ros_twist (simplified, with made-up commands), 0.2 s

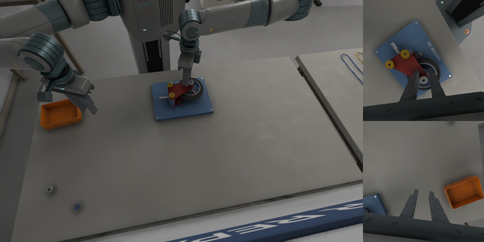R 448 -382 928, 0 0 -100, -59 -81 0, 32. L 418 22 882, 0 0 -100, -79 61 0, 27. Base. Camera 896 -216 1508, -42 20 -88, 38 92 2

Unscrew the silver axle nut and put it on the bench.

right_twist: {linear: {x: 0.000, y: 0.000, z: 0.000}, angular: {x: 0.00, y: 0.00, z: 0.00}}
right_gripper: {position: 0.032}
left_twist: {linear: {x: 0.105, y: 0.124, z: 0.000}, angular: {x: 0.00, y: 0.00, z: 0.00}}
left_gripper: {position: 0.027}
cmd_vel: {linear: {x: 0.001, y: -0.001}, angular: {z: 0.00}}
